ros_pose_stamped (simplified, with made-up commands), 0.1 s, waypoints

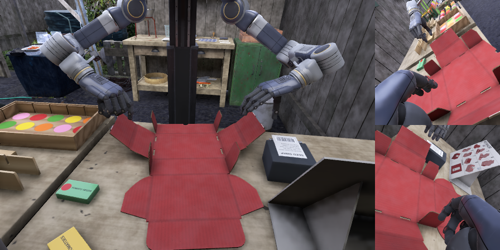R 486 -216 142, 4 13 -99, 34 93 14, 41, tips 18 11 117, 16 89 122, 5 45 94, -10 37 80, -21 38 65. L 473 228 146, 1 -26 -97, -6 96 -26, 96, tips 15 12 123, 21 -104 125, 4 -107 125, -13 -107 122, -28 -105 102. Base. Camera 1078 -40 445, -87 6 -49, 5 100 2
right_pose: {position: {x: 0.4860, y: -0.2160, z: 0.1422}, orientation: {x: 0.172, y: 0.983, z: 0.069, w: 0.011}}
right_gripper: {position: 0.0411}
right_thumb: {thumb_x: 0.0180, thumb_y: 0.0109, thumb_z: 0.1173}
right_index: {index_x: 0.0158, index_y: 0.0889, index_z: 0.1218}
right_middle: {middle_x: 0.0053, middle_y: 0.0452, middle_z: 0.0944}
right_ring: {ring_x: -0.0098, ring_y: 0.0371, ring_z: 0.0798}
right_little: {little_x: -0.0209, little_y: 0.0376, little_z: 0.0654}
left_pose: {position: {x: 0.4730, y: 0.2279, z: 0.1459}, orientation: {x: -0.032, y: 0.991, z: -0.131, w: 0.002}}
left_gripper: {position: 0.0960}
left_thumb: {thumb_x: 0.0155, thumb_y: 0.0122, thumb_z: 0.1230}
left_index: {index_x: 0.0211, index_y: -0.1039, index_z: 0.1248}
left_middle: {middle_x: 0.0039, middle_y: -0.1066, middle_z: 0.1253}
left_ring: {ring_x: -0.0126, ring_y: -0.1066, ring_z: 0.1218}
left_little: {little_x: -0.0282, little_y: -0.1046, little_z: 0.1019}
base: {forward: 0.0000, left: 0.0000, turn_left: 0.000}

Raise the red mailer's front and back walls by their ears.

right_pose: {position: {x: 0.4863, y: -0.2158, z: 0.1421}, orientation: {x: 0.172, y: 0.982, z: 0.071, w: 0.013}}
right_gripper: {position: 0.0960}
right_thumb: {thumb_x: 0.0165, thumb_y: -0.0107, thumb_z: 0.1233}
right_index: {index_x: 0.0211, index_y: 0.1050, index_z: 0.1241}
right_middle: {middle_x: 0.0043, middle_y: 0.0992, middle_z: 0.1254}
right_ring: {ring_x: -0.0135, ring_y: 0.1056, ring_z: 0.1218}
right_little: {little_x: -0.0286, little_y: 0.0985, little_z: 0.1060}
left_pose: {position: {x: 0.4733, y: 0.2281, z: 0.1457}, orientation: {x: -0.032, y: 0.991, z: -0.131, w: 0.002}}
left_thumb: {thumb_x: 0.0154, thumb_y: 0.0124, thumb_z: 0.1234}
left_index: {index_x: 0.0214, index_y: -0.1062, index_z: 0.1238}
left_middle: {middle_x: 0.0039, middle_y: -0.1068, middle_z: 0.1253}
left_ring: {ring_x: -0.0127, ring_y: -0.1068, ring_z: 0.1217}
left_little: {little_x: -0.0282, little_y: -0.1037, little_z: 0.1018}
base: {forward: 0.0000, left: 0.0002, turn_left: 0.000}
